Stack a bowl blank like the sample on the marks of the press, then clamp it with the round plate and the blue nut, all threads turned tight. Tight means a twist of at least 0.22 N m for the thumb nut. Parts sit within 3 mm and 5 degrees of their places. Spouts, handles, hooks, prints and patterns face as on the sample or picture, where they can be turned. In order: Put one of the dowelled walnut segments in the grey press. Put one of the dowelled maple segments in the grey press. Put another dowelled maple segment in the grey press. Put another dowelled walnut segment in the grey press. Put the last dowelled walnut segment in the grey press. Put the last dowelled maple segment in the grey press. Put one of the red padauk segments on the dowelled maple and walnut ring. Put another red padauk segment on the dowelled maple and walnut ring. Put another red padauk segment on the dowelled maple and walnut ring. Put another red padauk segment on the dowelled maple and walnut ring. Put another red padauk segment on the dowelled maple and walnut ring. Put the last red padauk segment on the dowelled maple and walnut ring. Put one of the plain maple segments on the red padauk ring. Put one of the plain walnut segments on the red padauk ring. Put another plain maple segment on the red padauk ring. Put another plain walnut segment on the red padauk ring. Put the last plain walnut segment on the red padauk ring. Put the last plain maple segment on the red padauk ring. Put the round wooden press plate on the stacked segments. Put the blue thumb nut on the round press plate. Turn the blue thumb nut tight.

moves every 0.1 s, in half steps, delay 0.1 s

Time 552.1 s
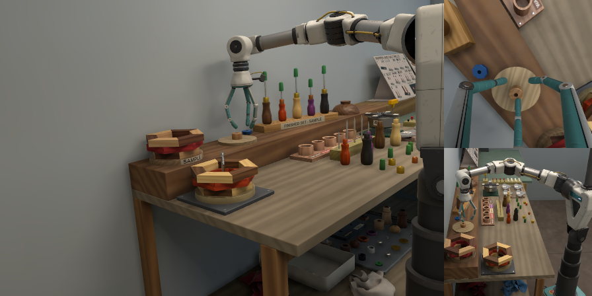C513 R513566624500600499467499405056t500465700i530517700m471517700e597484597

hold
hold
hold
hold
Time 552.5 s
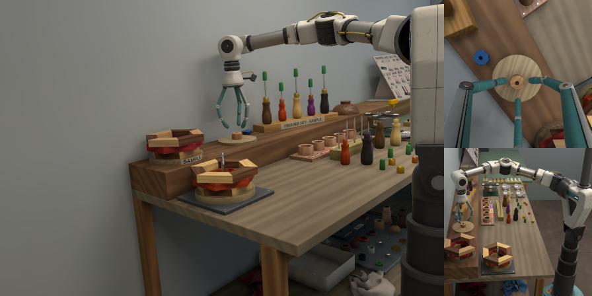C513 R509564619501600500469501405056t500465700i530517700m471517700e595483596

hold
hold
hold
hold
